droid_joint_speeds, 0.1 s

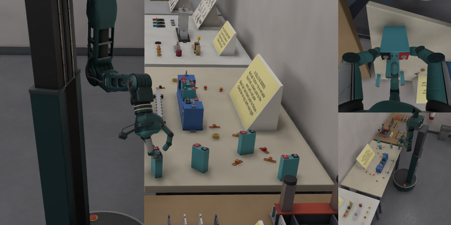R joints 44 -16 124 -12 -76 -121, 305 -168 93, 37 17 -91, 6 98 20, 45, tips 0 -39 152, 35 20 152, -12 7 146. Torso joints 777. Base. Camera 495 -1419 856, -12 89 -44, 99 15 3

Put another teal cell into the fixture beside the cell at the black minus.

[0.00, 0.00, 0.00, 0.00, 0.00, 0.00, 0.77, 0.000, 0.000, 0.000, 0.010, 0.005, 0.005, 0.000, 0.000, 0.000, 0.000, 0.000, 0.000, 0.00]
